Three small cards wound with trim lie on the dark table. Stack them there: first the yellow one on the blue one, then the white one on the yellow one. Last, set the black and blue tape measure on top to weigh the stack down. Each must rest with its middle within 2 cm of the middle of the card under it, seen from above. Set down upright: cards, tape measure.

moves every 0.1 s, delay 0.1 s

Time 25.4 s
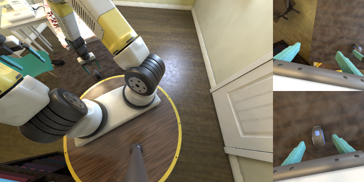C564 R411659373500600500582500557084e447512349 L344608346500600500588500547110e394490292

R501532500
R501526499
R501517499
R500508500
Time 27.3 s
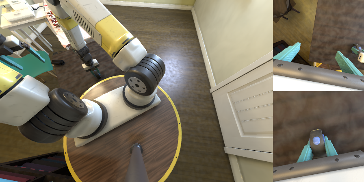C564 R411673373500600500582500557032e441524353 L344608346500600500588500547110e394490292

R501499499501500500492
R501494499
R501486500
R502473501500502501500
R506461502500504500500
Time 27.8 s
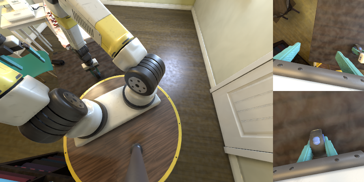C564 R412671373500600501582499557032e441522351 L344608346500600500588500547110e394490292

R513451506500507500500
R522448510500511500500
R532453516499514500500
R539460520499515500500
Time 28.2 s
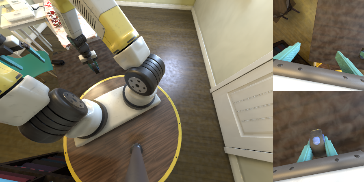C564 R417652376500600501588500548032e452507347 L344608346500600500588500547110e394490292

R545468523500516500500
R549474524500517500500
R551479525500517499500
R552482526500517499500
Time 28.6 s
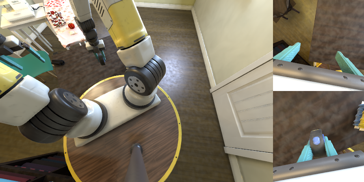C564 R432639384499600500596500529032e468496348 L344608346500600500588500547110e394490292

R553486526500516500500
R552489526500514500500
R547494523500511500500
R539497519501508500500
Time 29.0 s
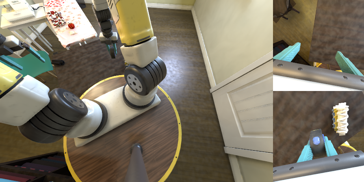C564 R455632395500600500600500504032e481492350 L344608346500600500588500547110e394490292

R528499514501505500500
R517500508
R508500503500501499500
hold
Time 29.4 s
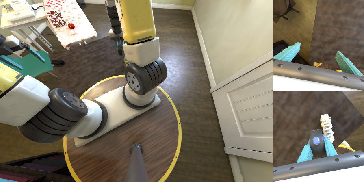C564 R470631403499600500600501494032e488492354 L344608346500600500588500547110e394490292

hold
R505499501
R512501502
R519505504500500501500
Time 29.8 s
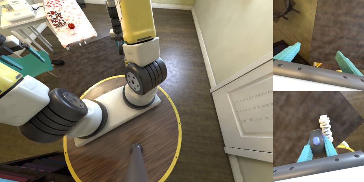C564 R471631404501600500600499493032e488492354 L344608346500600500588500547110e394490292

R523510505
R517514503
R507515501
R501512499
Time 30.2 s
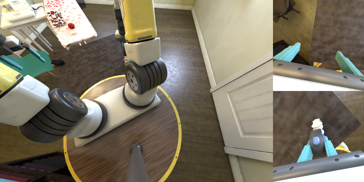C564 R479636406499600500600501493032e491494358 L344608346500600500588500547110e394490292

R500508499
R501504498
R501501499
hold
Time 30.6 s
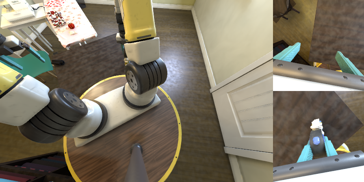C564 R479640406499600500600501493032e491496361 L344608346500600500588500547110e394490292

hold
R501500500500500500534
hold
hold
R501500499
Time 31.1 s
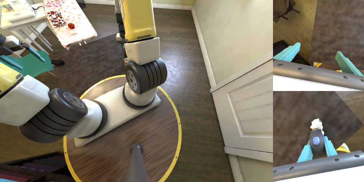C564 R479640406499600500600501493032e491497361 L344608346500600500588500547110e394490292

hold
hold
hold
hold
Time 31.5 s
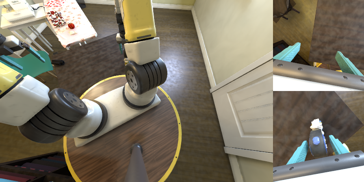C564 R479640406500600500600500493066e491497361 L344608346500600500588500547110e394490292

R500496499
R500491499
R501482499
R501470499
R501459497
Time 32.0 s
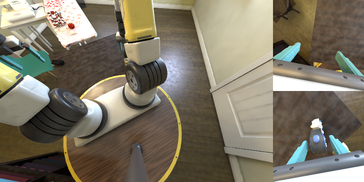C564 R479636406500600500600500493066e492494359 L344608346500600500588500547110e394490292

R503452492
R505457482
R508472472
R509487471
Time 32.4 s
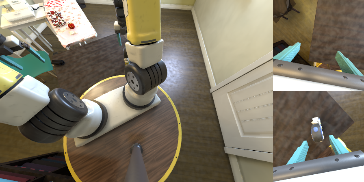C564 R480618402499600500600501493066e498484344 L344608346500600500588500547110e394490292

R507495479
R504498488
hold
hold
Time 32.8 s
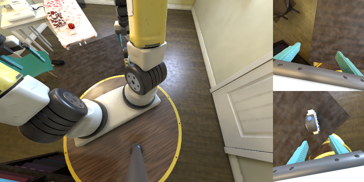C564 R483614393499600500600501493066e503481337 L344608346500600500588500547110e394490292

hold
hold
hold
hold
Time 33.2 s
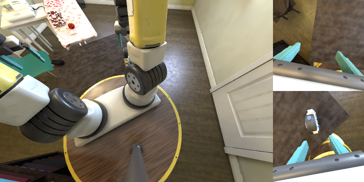C564 R483614393500600500600500493066e503481337 L344608346500600500588500547110e394490292

hold
hold
hold
hold
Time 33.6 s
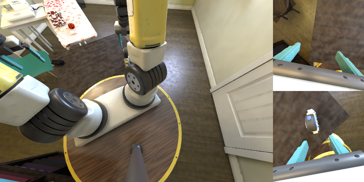C564 R483614393500600500600500493066e503481337 L344608346500600500588500547110e394490292

done
